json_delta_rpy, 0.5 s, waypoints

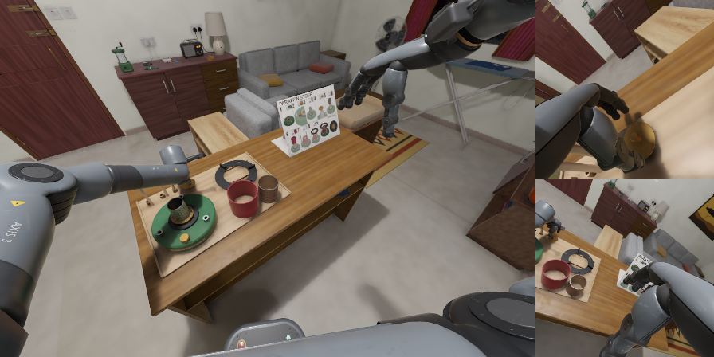R 439 -244 486, 0 0 -100, 97 25 0, 96, tips 17 -13 122, 29 106 123, 6 107 125, -18 107 121. L 740 297 64, -1 0 -100, -85 -53 1, 67, tips 17 -5 124, 27 -88 125, 6 -89 125, -13 -41 67. Camera 130 -10 659, 68 -8 -73, -12 -99 0

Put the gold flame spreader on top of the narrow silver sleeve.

{"right": {"position": {"x": -0.1, "y": 0.3, "z": 0.0}, "rotation": {"roll": 0.0, "pitch": 0.3, "yaw": -0.4}}, "left": {"position": {"x": -2.7, "y": -1.7, "z": -15.5}, "rotation": {"roll": 0.2, "pitch": -0.2, "yaw": -0.5}, "grip": 0.61, "thumb": {"thumb_x": 0.0, "thumb_y": -4.0, "thumb_z": 0.0}, "index": {"index_x": 0.0, "index_y": 3.0, "index_z": 0.0}, "middle": {"middle_x": 0.0, "middle_y": 5.0, "middle_z": 0.0}, "ring": {"ring_x": -0.1, "ring_y": 0.4, "ring_z": -0.5}}}
